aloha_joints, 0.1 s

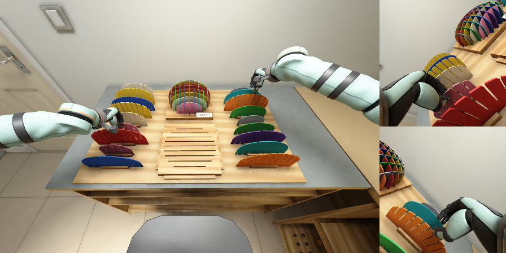R joints 74 66 -61 90 76 -68 67, 640 -278 1006, 12 0 -99, 99 0 12, 16, tips 13 25 104, 18 54 105, 4 54 105. L joints 63 85 -69 126 56 -66 95, 490 282 939, 12 0 -99, -99 0 -12, 0, tips 15 -37 102, 18 -46 103, 4 -46 102. Torso joints 250. Base. Head 0 45. Camera 136 0 1370, 62 0 -78, 0 -100 0
[1.096, 1.476, -1.207, 2.201, 0.973, -1.146, 1.658, 0.00, 0.015, -0.037, 0.102, 0.018, -0.046, 0.103, 0.004, -0.046, 0.102, 1.296, 1.149, -1.068, 1.565, 1.327, -1.186, 1.164, 0.20, 0.013, 0.025, 0.104, 0.018, 0.054, 0.105, 0.004, 0.054, 0.105, 0.250, 0.000, 0.000, 0.000, 0.001, 0.777]

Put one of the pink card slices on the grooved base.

[1.113, 1.488, -1.200, 2.208, 1.004, -1.154, 1.649, 0.00, 0.016, -0.050, 0.095, 0.017, -0.038, 0.100, 0.004, -0.040, 0.098, 1.295, 1.150, -1.068, 1.566, 1.327, -1.186, 1.164, 0.21, 0.013, 0.024, 0.104, 0.018, 0.054, 0.105, 0.004, 0.054, 0.105, 0.250, 0.000, 0.000, 0.000, -0.001, 0.776]
